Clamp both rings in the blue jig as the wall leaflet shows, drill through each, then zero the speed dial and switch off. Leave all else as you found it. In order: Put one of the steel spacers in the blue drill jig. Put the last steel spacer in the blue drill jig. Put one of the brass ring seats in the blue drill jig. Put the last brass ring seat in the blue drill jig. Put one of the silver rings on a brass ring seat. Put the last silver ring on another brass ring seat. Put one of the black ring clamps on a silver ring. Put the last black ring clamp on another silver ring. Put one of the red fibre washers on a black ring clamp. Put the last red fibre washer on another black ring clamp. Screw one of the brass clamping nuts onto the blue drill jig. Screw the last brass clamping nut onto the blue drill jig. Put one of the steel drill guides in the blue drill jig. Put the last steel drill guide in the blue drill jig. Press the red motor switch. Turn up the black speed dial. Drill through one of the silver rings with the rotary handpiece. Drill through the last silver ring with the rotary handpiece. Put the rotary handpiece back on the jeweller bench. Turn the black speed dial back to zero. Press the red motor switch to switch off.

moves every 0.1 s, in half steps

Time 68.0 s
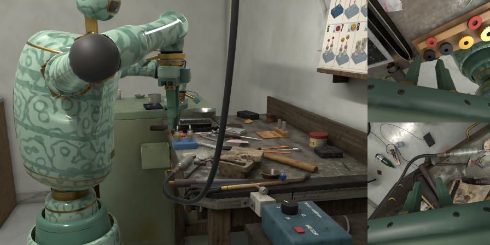C514 R486558480500600501520499598028e454517418 L482597607486598511447502415029e464541669

L497518499
L497510499
L500502500500500500486
hold
hold
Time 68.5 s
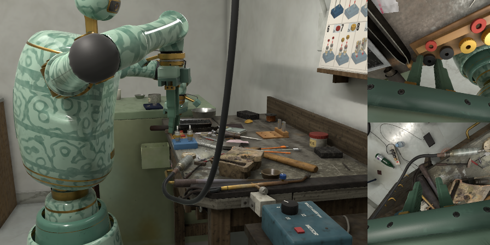C514 R486558480500600501520499598028e454517418 L482600607486598511447502415023e464542669

hold
L498496501
L498484501500500500491
L500466500
L500442500
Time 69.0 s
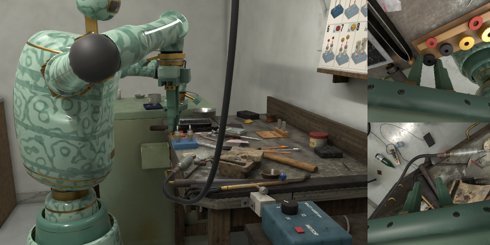C514 R486558480500600501520499598028e454517418 L482596607486598511447502415023e464540669

L502422495
L514420463
L531432427
L543462395
R500500500 L548488380498500501500
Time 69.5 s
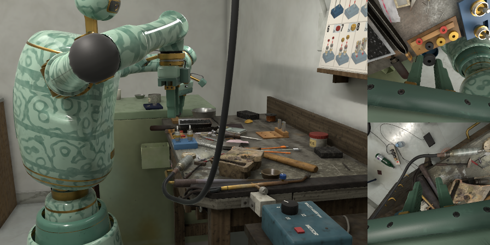C514 R486558480500600501520500598028e454517418 L488578593485598512447502415023e478532657

L546500386496500499500
L540502400
L527510433
L512518464
L503514486
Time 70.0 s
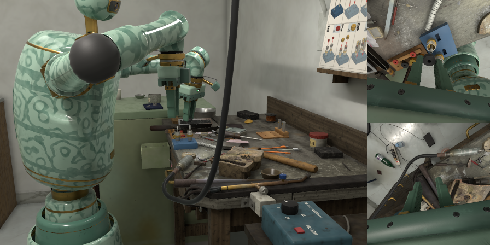C514 R486558480500600501520499598028e454517418 L497580571485598510447501415023e490534636

L501504497
hold
hold
L500504500496500501500
L500508500494500502500
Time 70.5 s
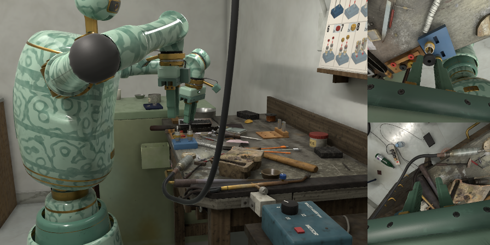C514 R486558480500600501520499598028e454517418 L497581571485599508447499415023e490535637

L500510500
L500512500497500499500
L500514500
L498514501
L498510501
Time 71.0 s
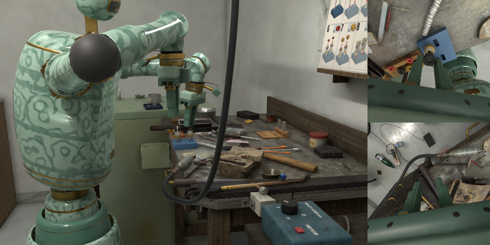C514 R486558481500600501520499598028e454517418 L498585571485599506447497415023e490538638

L497504499
L497502499
L500502500
L500502500
L498504501
